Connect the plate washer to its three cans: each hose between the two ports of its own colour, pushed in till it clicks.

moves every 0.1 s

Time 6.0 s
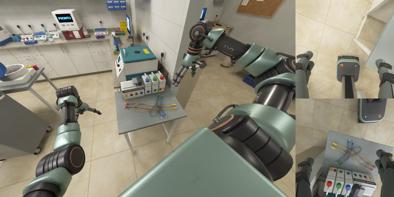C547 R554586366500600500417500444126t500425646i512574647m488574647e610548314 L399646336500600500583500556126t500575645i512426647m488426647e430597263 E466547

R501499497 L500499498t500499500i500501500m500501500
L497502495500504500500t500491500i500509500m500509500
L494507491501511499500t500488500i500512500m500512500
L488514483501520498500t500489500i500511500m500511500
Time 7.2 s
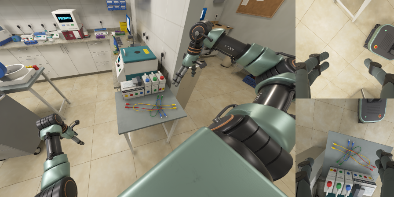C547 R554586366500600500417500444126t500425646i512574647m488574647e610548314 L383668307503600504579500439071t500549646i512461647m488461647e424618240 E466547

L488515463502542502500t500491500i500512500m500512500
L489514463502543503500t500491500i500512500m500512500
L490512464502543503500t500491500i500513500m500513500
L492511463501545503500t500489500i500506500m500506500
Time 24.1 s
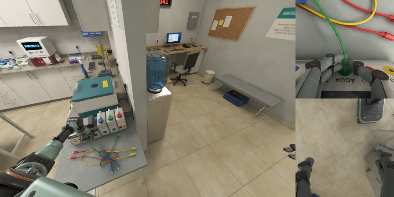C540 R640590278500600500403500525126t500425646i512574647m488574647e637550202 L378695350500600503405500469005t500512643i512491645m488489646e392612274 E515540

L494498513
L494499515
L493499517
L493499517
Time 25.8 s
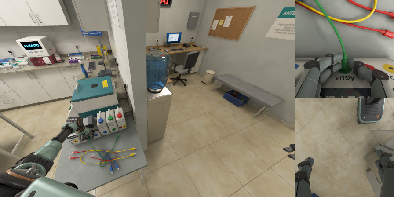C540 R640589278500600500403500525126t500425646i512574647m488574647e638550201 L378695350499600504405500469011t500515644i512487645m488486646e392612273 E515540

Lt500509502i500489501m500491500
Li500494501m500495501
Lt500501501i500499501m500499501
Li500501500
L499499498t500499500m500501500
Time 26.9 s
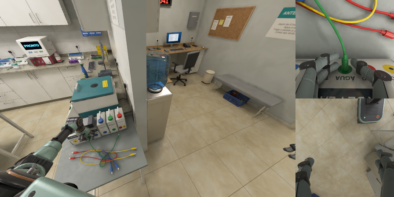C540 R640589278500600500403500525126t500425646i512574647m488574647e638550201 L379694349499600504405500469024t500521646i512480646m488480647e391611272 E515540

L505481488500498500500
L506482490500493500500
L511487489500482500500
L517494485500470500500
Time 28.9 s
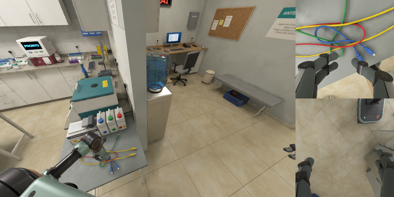C540 R640589278500600500403500525126t500425646i512574647m488574647e638550201 L426687309499600496599501486027t500523646i512479646m488478647e391617241 E515540

L524503478500458500500
L520509482500465500500
L514513488500475500500
L507514494500487500500
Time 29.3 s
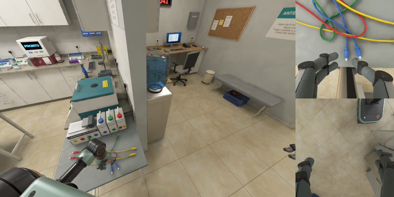C540 R640589278500600500403500525126t500425646i512574647m488574647e638550201 L435690302501600496593501537027t500523646i512479646m488478647e400623233 E515540

L501511498
hold
L499501499
hold
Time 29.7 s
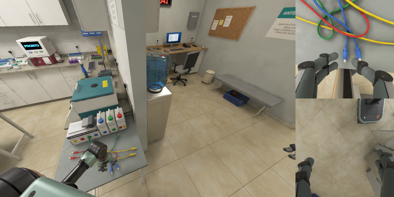C540 R640589278500600500403500525126t500425646i512574647m488574647e638550201 L435693301501600496592501540027t500523646i512479646m488478647e403624232 E515540

hold
L500507500501499499500t500497499i500501499m500502499
L500516501t500492497i500505498m500506498
L500520501501499500500t500497499i500502500m500503499
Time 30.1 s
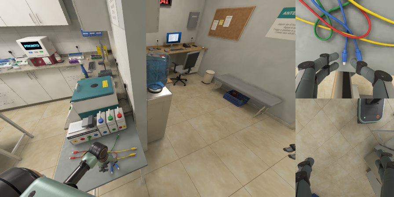C540 R640589278500600500403500525126t500425646i512574647m488574647e638550201 L436698302502600496591500541020t500518644i512481645m488481646e404625231 E515540

L500519500t500493498i500505499m500506499
L500516499501500500500t500503501i500499501m500498501
L499513499t500503502i500499501m500498501
L499511499
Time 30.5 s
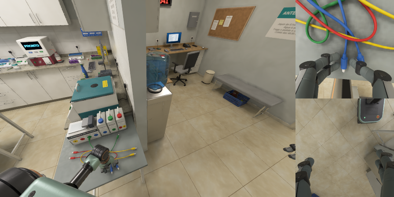C540 R640589278500600500403500525126t500425646i512574647m488574647e638550201 L436705302502600497591500541021t500519645i512481646m488482646e409627230 E515540

L499509499t500502501
hold
L499503499
Lt500501500
hold
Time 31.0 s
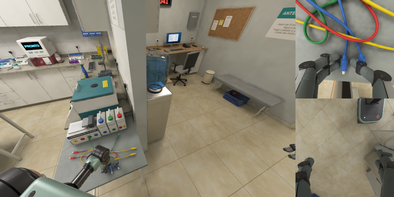C540 R640590278500600500403500525126t500425646i512574647m488574647e638550201 L436706302501600498591500541022t500520645i512481646m488481646e410628231 E515540

hold
L499505500
L499507500t500497500i500503501m500504500
L499508500
Lt500496501
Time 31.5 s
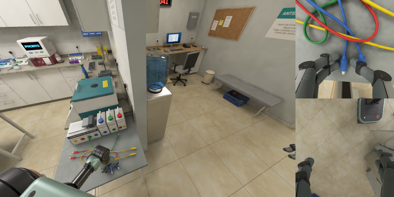C540 R640590278500600500403500525126t500425646i512574647m488574647e637550202 L436706303501600498591500541020t500519645i512480646m488483646e410628231 E515540

Lm500504500
L498508499t500496500m500504500
Lt500495500i500504500m500504500
Li500499500m500504500
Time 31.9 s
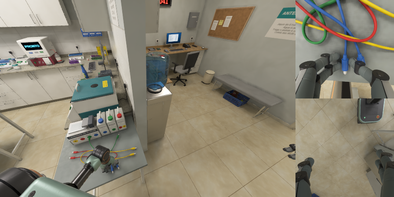C540 R640590278500600500403500525126t500425646i512574647m488574647e637550202 L436706303502600499591499541015t500517645i512481646m488487646e410628231 E515540

Lt500495500m500502500
Lt500486494i500510497m500511496
Lt500473485i500521492m500522490
L496506498t500464475i500530486m500530483
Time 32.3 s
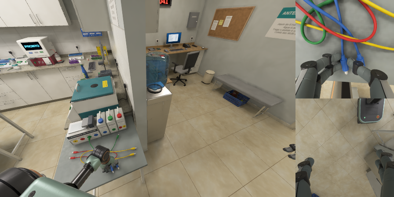C540 R640590278500600500403500525126t500425646i512574647m488574647e637550202 L436706303502600498591499541008t500512644i512486645m488488646e409628231 E515540

L497496498m500530484
L496483499499501500500
L495465503500508500500
L491456507500517500500
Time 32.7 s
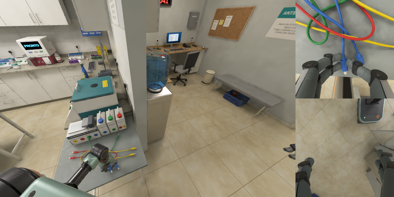C540 R640589278500600500403500525126t500425646i512574647m488574647e638550201 L435699302502600497593499537006t500511643i512488644m488488646e405626231 E515540

L486461512500528500500
L482475516500537500500
L481488519500543500500
L480496519500544500500
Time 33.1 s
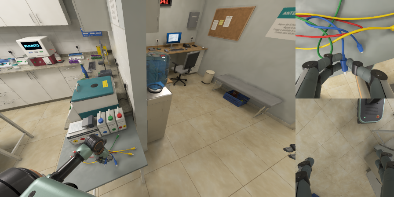C540 R640589278500600500403500525126t500425646i512574647m488574647e638550201 L429687309500600497599500488006t500511643i512488644m488488646e394619240 E515540

L480499520501545500500
L479499519501545500500
L479499519501545500500
L480500519501544500500
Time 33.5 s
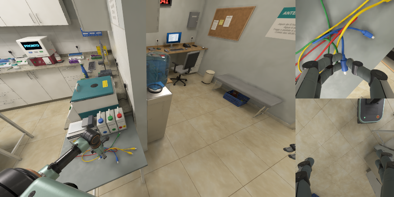C540 R640589278500600500403500525126t500425646i512574647m488574647e638550201 L420687317498600498571500430006t500511643i512488644m488488646e389615247 E515540

L480500519501545500500
L480500519500545500500
L480500519500545500500
L480500519500546500500
